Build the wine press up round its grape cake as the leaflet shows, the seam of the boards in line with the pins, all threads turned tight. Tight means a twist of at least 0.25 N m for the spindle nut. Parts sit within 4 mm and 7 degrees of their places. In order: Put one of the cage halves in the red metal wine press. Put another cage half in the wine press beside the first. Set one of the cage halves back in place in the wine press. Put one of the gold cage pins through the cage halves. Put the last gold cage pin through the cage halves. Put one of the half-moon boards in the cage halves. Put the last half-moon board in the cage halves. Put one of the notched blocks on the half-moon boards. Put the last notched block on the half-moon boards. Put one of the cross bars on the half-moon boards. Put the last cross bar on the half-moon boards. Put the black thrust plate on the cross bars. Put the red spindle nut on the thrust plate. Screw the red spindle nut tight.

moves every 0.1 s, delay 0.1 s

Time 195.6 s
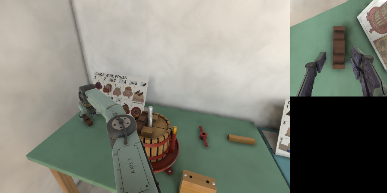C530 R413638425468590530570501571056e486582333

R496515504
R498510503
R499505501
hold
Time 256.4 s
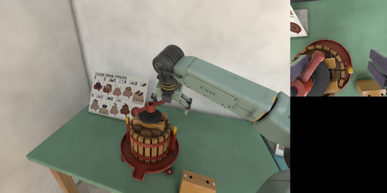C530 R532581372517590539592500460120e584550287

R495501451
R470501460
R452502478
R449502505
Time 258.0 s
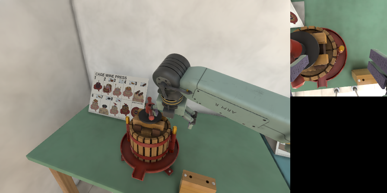C530 R528582352518590541591501459120e590549274

R466501518e478489534
R479501521e483494526
R490500517
R497499510
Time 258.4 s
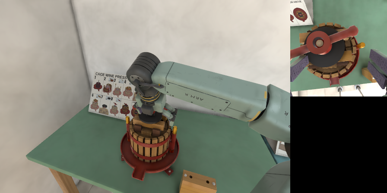C530 R515583358518590540591500459120e581543287

hold
R500500500
hold
R500500500
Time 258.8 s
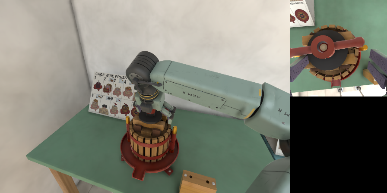C530 R515582360518590540591500460120e580543289

R500500503
R500501505
R500501506
R500500506
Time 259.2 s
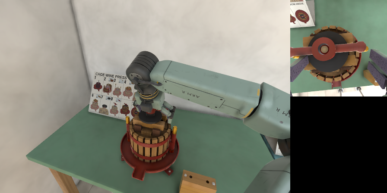C530 R515583361518590540591500460120e580543290

R500500505
R500500505
R500500506
R501500507
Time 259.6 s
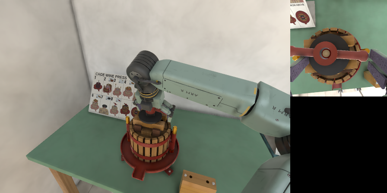C530 R515583363518590540592500460120e579543291

R502499508
R502499508
R503499508
R504499509
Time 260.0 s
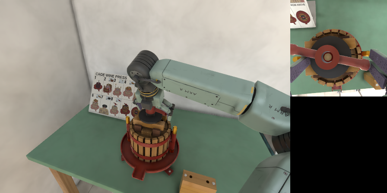C530 R515583365517590540592499461119e578544292

R500500500500501500500
R499499499501503501500
R500499499501503501500
R500499500
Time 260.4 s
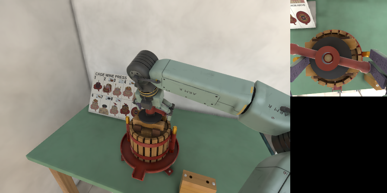C530 R515583365517590540592499461120e578544292

hold
hold
R500498495501502501500
R500495490
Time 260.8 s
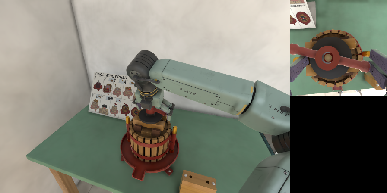C530 R515583365518590540592500460120e578543292

R500487489
R500481491
R501480489
R501484483499498500500
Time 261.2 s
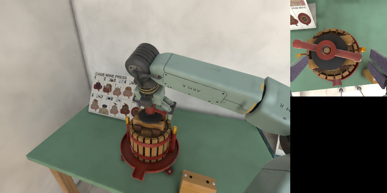C530 R515577360517590541591501459120e579541289

R500488474500493499500
R499491465500488499500
R499492460500483500500
R499492460501481501500e520522480
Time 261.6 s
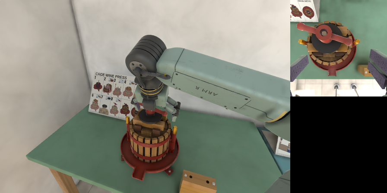C530 R515571348513589543596500472120e582541282

R500493461500483501500e517522483
R500494465500486500500e513518486
R499496474500491500500
R500498484499495500500
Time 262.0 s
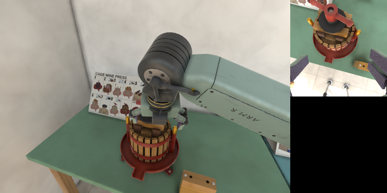C530 R514568332501588547600501495120e590550274

R500499493
hold
hold
hold
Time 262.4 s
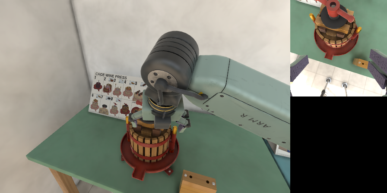C530 R514568329500589546600501498120e591551272

hold
hold
hold
hold
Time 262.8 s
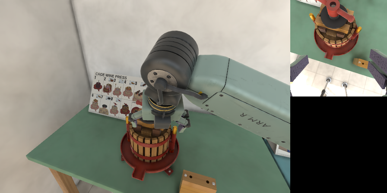C530 R514568329500589546600501498120e591551272

hold
hold
hold
hold
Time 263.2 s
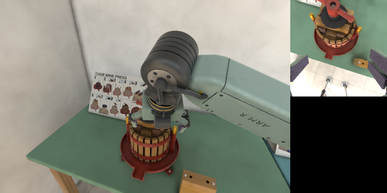C530 R514568329500589546600501498120e591551272

done
